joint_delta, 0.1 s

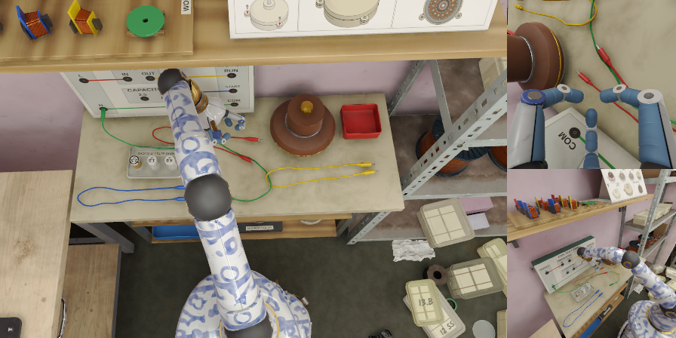R joints -10 44 2 63 150 -90 120, 593 -23 69, -14 -52 -84, 20 82 -54, 27, tips 0 -21 133, 19 11 133, -19 11 133. Torso joints 477. Base. Camera 55 -16 1129, 36 -4 -93, -13 -99 -1

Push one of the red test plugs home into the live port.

R520492497526496525492501i500500500m500500500
